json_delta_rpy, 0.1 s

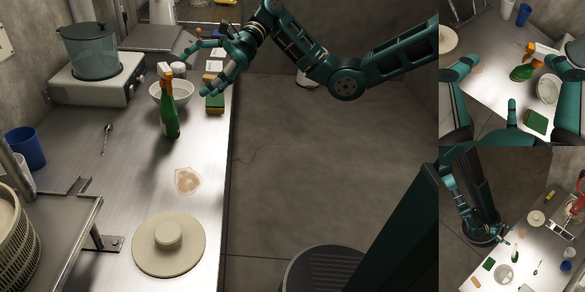R 136 594 1106, -25 75 -61, 97 23 -12, 125, tips 0 -71 153, 62 36 153, -62 36 153. Camera -531 509 1451, 77 4 -64, 7 -100 2

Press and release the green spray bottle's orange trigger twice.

{"arm": {"position": {"x": 14.3, "y": 8.3, "z": -2.9}, "rotation": {"roll": 1.3, "pitch": -0.6, "yaw": -0.5}}}
